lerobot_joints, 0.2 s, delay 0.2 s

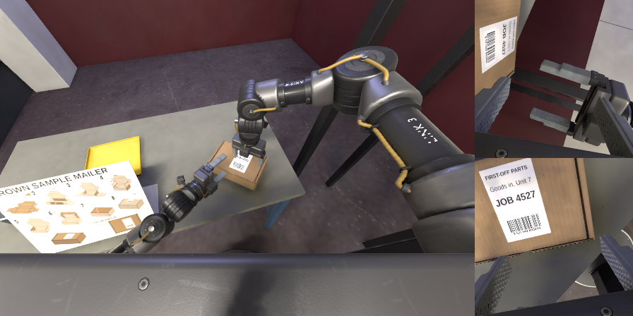R joints 90 3 -112 87 -68 0 20, 509 -41 180, 2 -1 -100, -44 -90 0, 95. L joints -1 26 -45 119 7 -22 -71, 462 55 203, 78 -60 -17, 16 -7 98, 90. Torso joints 879. Base. Head 0 56. Camera 121 0 763, 56 0 -83, 0 -100 0
{"right_j1.pos": 90.0, "right_j2.pos": 2.7, "right_j3.pos": -112.5, "right_j4.pos": 86.5, "right_j5.pos": -67.7, "right_j6.pos": 0.4, "right_j7.pos": 20.4, "right_grip.pos": 86, "left_j1.pos": -0.5, "left_j2.pos": 26.0, "left_j3.pos": -44.5, "left_j4.pos": 119.1, "left_j5.pos": 7.2, "left_j6.pos": -22.3, "left_j7.pos": -71.2, "left_grip.pos": 82, "t1.pos": 879.5, "forward.pos": 0.0, "left.pos": 0.0, "turn_left.pos": 0.0, "pan.pos": 0.0, "tilt.pos": 56.0}

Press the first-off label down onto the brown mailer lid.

{"right_j1.pos": 93.9, "right_j2.pos": 9.6, "right_j3.pos": -109.5, "right_j4.pos": 99.2, "right_j5.pos": -71.0, "right_j6.pos": 0.7, "right_j7.pos": 25.3, "right_grip.pos": 91, "left_j1.pos": -0.6, "left_j2.pos": 26.4, "left_j3.pos": -44.3, "left_j4.pos": 121.1, "left_j5.pos": 7.2, "left_j6.pos": -24.0, "left_j7.pos": -71.0, "left_grip.pos": 82, "t1.pos": 879.3, "forward.pos": 0.2, "left.pos": 0.0, "turn_left.pos": 0.0, "pan.pos": -0.1, "tilt.pos": 56.0}
